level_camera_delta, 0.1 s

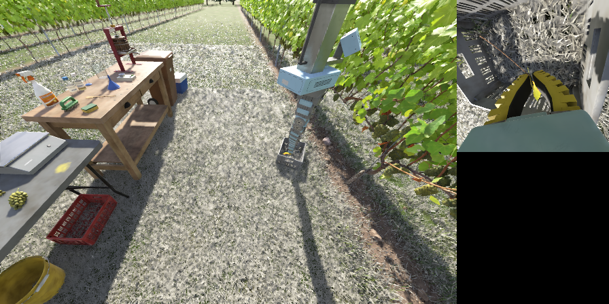R 811 1398 1397, 21 93 32, -32 37 -87, 2. Base. Camera 1557, 1 70 71, 100 -2 0

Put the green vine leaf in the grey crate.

R500511499500500500498 B500500500
